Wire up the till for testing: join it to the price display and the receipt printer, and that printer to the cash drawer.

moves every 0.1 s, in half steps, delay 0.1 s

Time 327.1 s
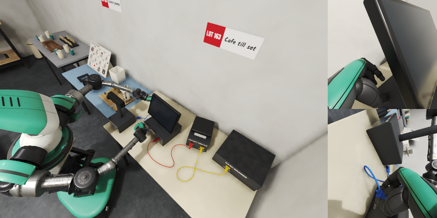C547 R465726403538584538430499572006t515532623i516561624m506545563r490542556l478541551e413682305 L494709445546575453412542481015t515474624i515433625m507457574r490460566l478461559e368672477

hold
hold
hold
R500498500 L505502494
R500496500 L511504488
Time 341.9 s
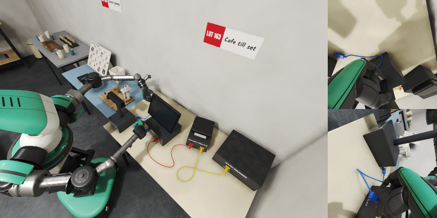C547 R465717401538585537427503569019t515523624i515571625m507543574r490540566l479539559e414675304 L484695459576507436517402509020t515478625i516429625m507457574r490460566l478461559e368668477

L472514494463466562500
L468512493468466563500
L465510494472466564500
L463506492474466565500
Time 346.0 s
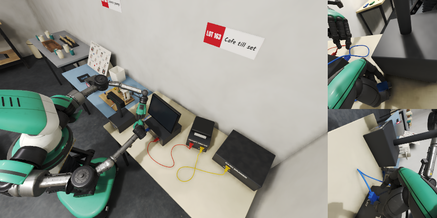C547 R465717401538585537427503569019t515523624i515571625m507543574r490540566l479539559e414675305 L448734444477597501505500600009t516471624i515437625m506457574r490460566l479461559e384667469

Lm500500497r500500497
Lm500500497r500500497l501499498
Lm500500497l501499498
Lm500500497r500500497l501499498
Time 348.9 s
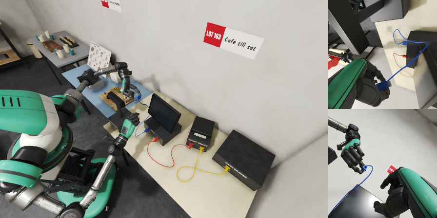C547 R461670392551528581509404528019t515523624i515571625m507543574r490540566l479539559e401705272 L461657422583524450549426545007t516469624i516438625m506455563r490457556l478458551e363661478

L520528430501540448500
L519542444501540448500t502477492i502523491e507510500
L519554464500538450500t503478492i501523490e506512502
L516562485501534456500e507512500
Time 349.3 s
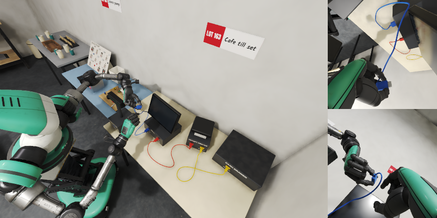C547 R461670392551528581509404528019t515523624i515571625m507543574r490540566l479539559e400705272 L464662406568495427528410533006t515467623i519438625m506455563r490457556l478458551e364664478

L512558497501526466500t504481493i499520492e508512499
L509542502501518476500t504488497i498513496m500500499
L503526502501510486500t504491498i498510497
Li501510497
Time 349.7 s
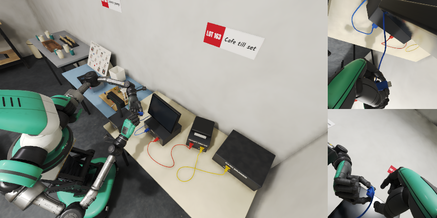C547 R461671392551528581509404528019t515523624i515571625m507543574r490540566l479539559e401705272 L466672404551481416511405529006t515468624i517438625m506455563r490457556l478458551e365666478

Lt501490497
hold
hold
R507502508499498502500
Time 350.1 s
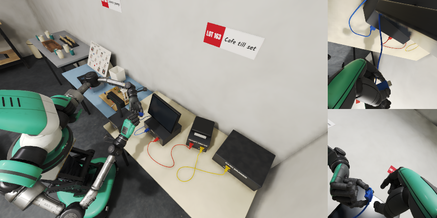C547 R461670392551528581509404528019t515523624i515571625m507543574r490540566l479539559e401705272 L466674404547479414508404528007t518469624i515438625m506455562r490457556l478458551e365666478

R514504515498494503500
R515506524496492502500
R512508527496494502500
R503508530 Lt499490497m500500501
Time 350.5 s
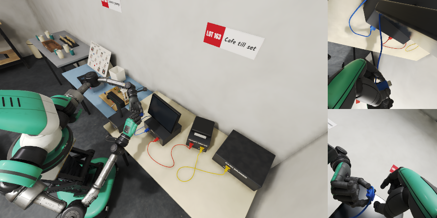C547 R463671395548530583509405530019t515523624i515571625m507543574r490540566l479539559e402704275 L466674404547479414508404528007t518469624i515438625m506455562r490457556l478458551e365666478

R492508527499498502500t500502500i500497500
R490504520t500504500i500495500
R492502514
Rt500502500
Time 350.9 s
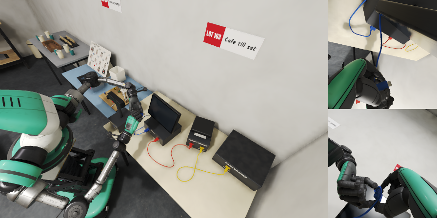C547 R462673401546532583509405531017t515524624i515569625m507543574r490540566l479539559e404704279 L466674404547479414508404528007t517469624i515438625m506455563r490457556l478458551e365666478

Rt501513497i502486496m500500499r500500498l500500499
R499500502t500501500i500496499m500500501r500499500l500500501 Lt500488496i502513496
Rt501510498i502488497m500500499r500500499l500500499 Lt499489497i502511497
Rt502520494i503482494m500500497r500500497l500500498 Lt499486496i502513496
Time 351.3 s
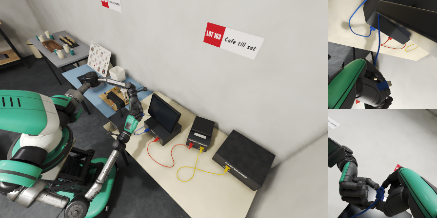C547 R462674401546532583509405531009t515529623i516562624m507543573r490540565l479539559e404704280 L467674404547479415508404528007t517469624i516438625m506455563r490457556l478458551e365666478

Rt504532487i506471486 Lt500484495i503516495
Ri505471487m500500497r500500497l501500497 Lt501482494i503518493
Rt503531486i505471486m500500497r500500497 Lt501479493i503521492
Rt504532486m500500497l501501498 Lt500486496i501514495
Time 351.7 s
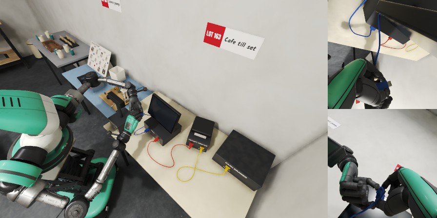C547 R462674402546532583509405531006t515531623i516560624m507543570r490540562l479539557e404704280 L466674404547479414508404528007t517468624i517438625m506455563r490457556l478458551e365666478

Ri506470485m500500497r500500497l500500498 Lt499489497i501510497
Rt504532486m500500497l500500498 Lt500487496i502513496
Rm500500497r500501497l500500498 Lt500484495i502516495
Lt500492498i501508498
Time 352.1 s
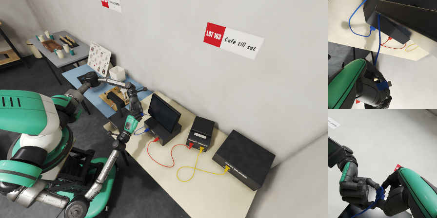C547 R462673402546532583509405531006t515531623i516560624m507543567r490540559l479540554e404704280 L466674404547479414508404528007t516469624i516438625m506455563r490457556l478458551e365666478

Rt504533486i506469485m500501498l500501498 Lt499500500i500500499
Lt500501500i500499500
Rm500501498r500501499l500501499 Lt500502500i500498500
Lt500502500i500498500
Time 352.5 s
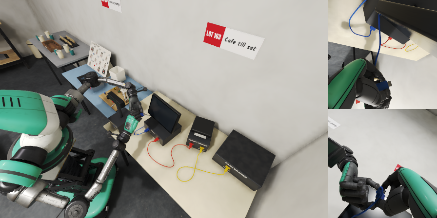C547 R462673402546532583509405531006t515531624i516560625m507544564r490541557l478541552e404704280 L466674404547479414508404528009t516470624i516437625m506455563r490457556l478458551e365666478

Lt500503500i500497500
Rt504533485i506468484r499501499 Lt500503500i500496500
Li499496500
L500500500i499496500
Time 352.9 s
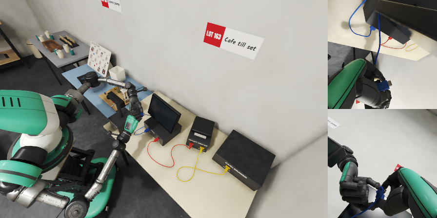C547 R462674402546532583509405531006t515531624i516561625m507545563r490542557l478541551e404704280 L466674404547479414508404528012t516472624i516436625m506455563r490457556l478458551e365666478

Li499497500
R492500497497498498500 L498500503t500499500i500499500
R479502492492496494500 L494502511i500501500
R458504483483490490500 L487502520498498503500i500502500m500501503r500501502l500501501
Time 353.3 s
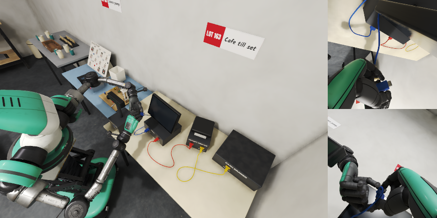C547 R462674402546532583509405531006t515531624i516561625m507545563r490542556l478541551e404703279 L466674404547479414508404528016t516474624i515431625m506455563r490457556l478458551e365666478

R435508474472482484500 L482502531496496509500t499500500m500500506r500503503l501502505
R414510465464476478500 L477498540492490517500t499501500m500500506r500502506l500501503
R397516458455472474500 L474496548488484529500m500500504r500501504l501502506
R387520461450470473500 L473490552483478540500t499501500m500499503
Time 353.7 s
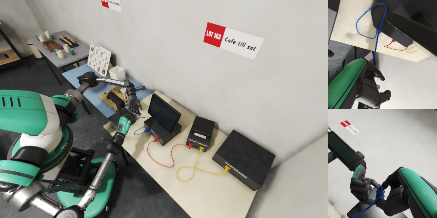C547 R449676396541542581493413549006t515531623i516561625m507545563r490542556l478541551e404690266 L463675411552480417514406532014t516473624i515433625m506456568r490460559l478460554e360668479

R388526469449468472500 L473486552477472548500i500500501m500500502r499499504
R393538490449468472500e488376483 L475484551476468552500m500500502l500500502
R399550512450468473500e500378523 L476482549475468554500m500500502r500500502
R406560535450470473500e512376561 L477480550475468554500m500500502r500500502
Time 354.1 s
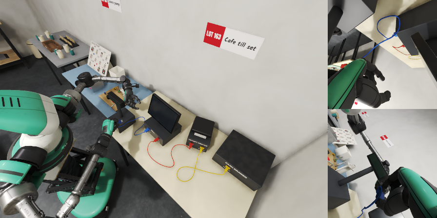C547 R426683389535562570464439571006t515531623i516561625m507545563r490542556l478541551e401664256 L458673422573489432535421550015t515474624i515432626m506456571r490459564l479461559e350670481

R414572555452470474500e515374601 L479482552475468554500m500500502r500501501
R421578563455472474500e509382629 L480480550474468555500
R427580561456474475500e496400642 L480480550474468555500m500500502
R438576549463478480500e488428633 L480480550475468554500
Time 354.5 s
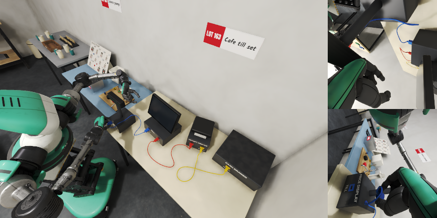C547 R408699397536576553440476576006t515531623i516561625m507545563r490542556l478541551e403638275 L454670434587510452546449573015t515474624i515432626m506456573r490460566l478461559e345671481

R452564537474484485500e484454608 L480476550475468554500r500500501
R470550523486490492500e489478574 L481478548474468555500
R486534509495494496500e496496539 L483480550475468556500
R496516502498498499500e500502517 L486478549477468555500
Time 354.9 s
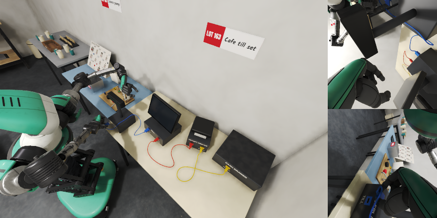C547 R398713405540582541429499571006t515531623i516561625m507545563r490542556l478541551e401628299 L450666446587538468541483590015t515474624i515432626m506456574r490460566l478461559e343671481

Re502504504 L486480549475468554500
R500498500 L484480548475468554500
L484490545475468554500
L484506528476468552500
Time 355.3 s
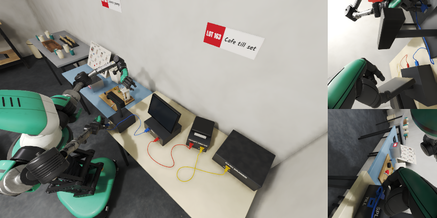C547 R398716405540582541429500570006t515531623i516561625m507545563r490542556l478541551e401628301 L446663457572566477519514597015t515474624i515432626m506456574r490460566l478461559e346669481

L484528505478470549500
L480556480481472546500
L476582455482476541500
L474600438480476540500e454520501
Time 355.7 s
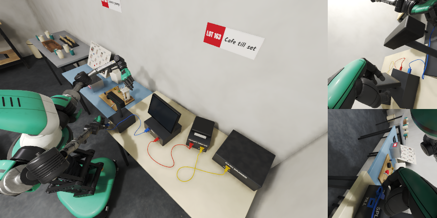C547 R398716405540582541429500570006t515531623i516561625m507545563r490542556l478541551e401628301 L441670459549584478489531594015t515474624i515432626m506456574r490460566l478461559e344669481

L474606431481476538500e457520498
L476604432482478537500
L477600438485482534500
L482588451487484528500
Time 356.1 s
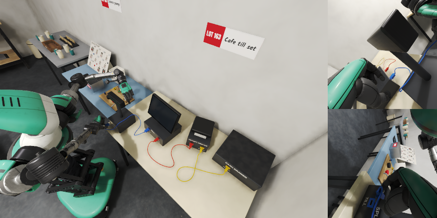C547 R398715405540582541429500570006t515531623i516561625m507545563r490542556l478541551e401628300 L435692445528592472463537585015t515474624i515432626m506456574r490460566l478461559e335673480

L486572465490488520500
L491556478493492512500
L496540489
L498532496
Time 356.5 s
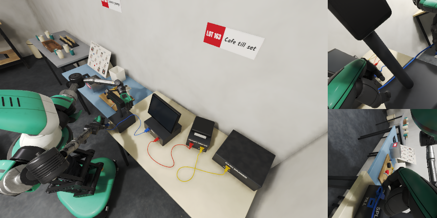C547 R398716405540582541429500570006t515531623i516561625m507545563r490542556l478541551e401628301 L432708437516593467450536579015t515474624i515432626m506456574r490460566l478461559e332672480

L500530500
L500532500e504510501
Lt500505502
Lt500508503
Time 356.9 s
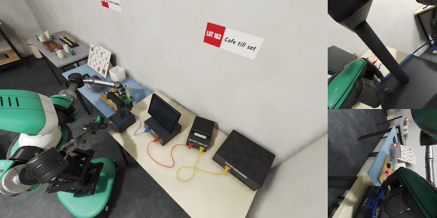C547 R397715405540582541428500570006t515531623i516561625m507545563r490542556l478541551e401628301 L431712437516593467449536578009t515468622i515432626m506456574r490460566l478461559e332672480

L504524491t499510503
Lt499512504
Lt498513504
Lt498514504
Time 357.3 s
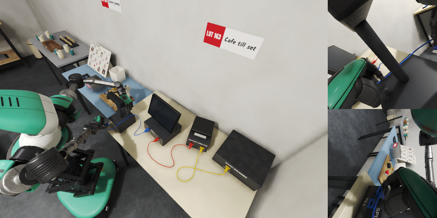C547 R397715405540582541429500570006t515531623i516561625m507545563r490542556l478541551e401628301 L431712437516593468449536578009t516468622i515432626m506456574r490460566l478461559e332673480

R507500500 Lt498515503
R510500500 Lt498516503
Lt498517503
Lt498518503
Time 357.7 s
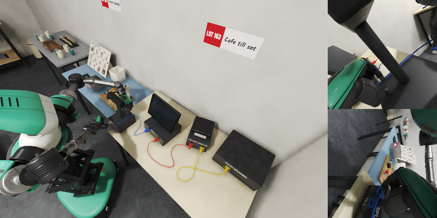C547 R398715405540582541429500570006t515531623i516561625m507545563r490542556l478541551e401628300 L431712437516593468449536578010t516469623i515432626m506456574r490460566l478461559e332673480

Lt498518503
Lt498519503
R506508502 Lt498520503
R508516503
R511528506503502502500 Lt498521502
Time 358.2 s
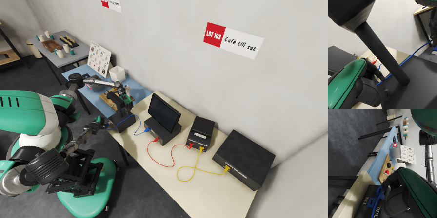C547 R398716405540582541429500570006t515531623i516561625m507545563r490542556l478541551e401629300 L431711437516593468449536578011t515470624i515432626m506456574r490460566l478461559e332673480

R514538508 Lt498521502
R516542509502502504500 Lt498522502
R516538509502502504500 Lt498523501
R514528508
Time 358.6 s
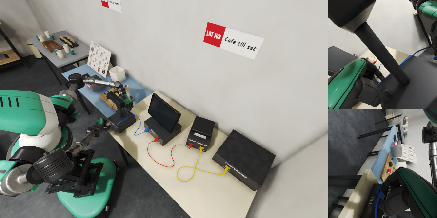C547 R399723406539582542429498571006t515531623i516561625m507545563r490542556l478541551e404633303 L431711436516593468449535578012t515471624i515432626m506456574r490460566l478461559e332673480

R508516506 Lt498524501
R506508505
hold
hold
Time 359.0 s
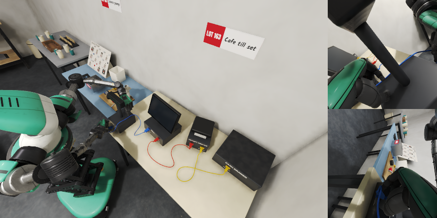C547 R401727407539582542430497571006t515531623i516561625m507545563r490542556l478541551e406637304 L431711436516593468449536578013t515472623i515432626m506456574r490460566l478461559e332673480

Lt498524502
hold
hold
R502502504
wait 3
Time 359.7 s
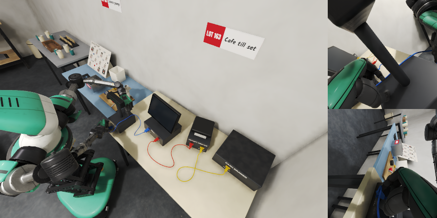C547 R401727407539582542430497571006t515531623i516561625m507545563r490542556l478541551e406636305 L431711436516593468449536578013t515472624i515432626m506456574r490460566l478461559e332673480

R506502502
R508500503t504535485i506467483r500501500l500501500 Lt498525502
R508500506
R510502507
R511502508
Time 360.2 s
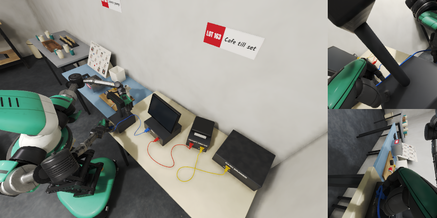C547 R401727408539582542430497571006t515532624i516561625m507545563r490543556l478542551e406637305 L431711436516593468449536578013t515472624i515432626m506456574r490460566l478461559e332673480

R513500510t504533485i506467484
Rt504532486i506469485
Rt503531487
Rt503530488i505470487
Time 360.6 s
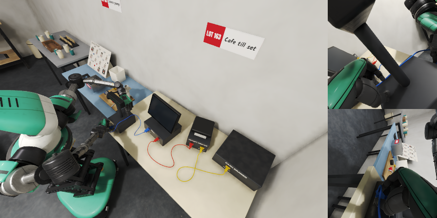C547 R402727408539582542430497571006t516532624i516561625m507544563r490543556l478542551e407638304 L431711436516593468449536578014t515473624i515432626m506456574r490460566l478461559e332673480

R510502507t502529489i505472488 Lt499524501
Rt502528489i505473488
R506502505t502525491i504474490
R503502502t501522493i503478492 Lt500524502
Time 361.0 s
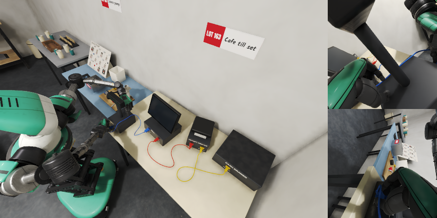C547 R402727408539582542430497571006t516532624i516561626m507544563r490543556l478542551e407638305 L431711436516593468449536578014t515473624i515432626m506456574r490460566l478461559e332673480

Rt501520494i503479493
R505502504t501518495i503482494
Rt501514496i503486495
R507502508t500511497i502488496
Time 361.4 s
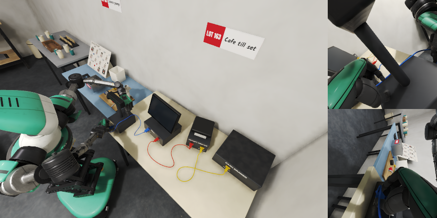C547 R402727408539582542430497571007t515531625i515561626m507544562r490543556l478542551e406638305 L431711436516593468449536578013t515473624i515432626m506456574r490460566l478461559e332673480

R508504509t500509497i501490497
R510502510t500509498i501491498m500500502r500499501l501499501
Rt500511497i502489497
Rt500516496i502485495
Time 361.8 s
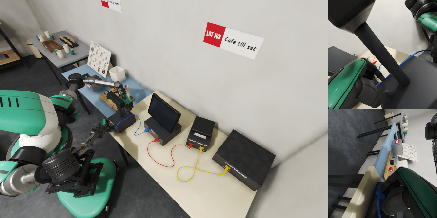C547 R402727409539582542430497571008t516530625i515561626m507544563r490543556l478542551e407638305 L431711436516593468449536578014t515473624i515432626m506456574r490460566l478461559e332673480

Rt500515496m499500500r500501499
Rt500513497i502487496m500501499l500500499
Rt500512497i502488497
Rt500511497i502490497
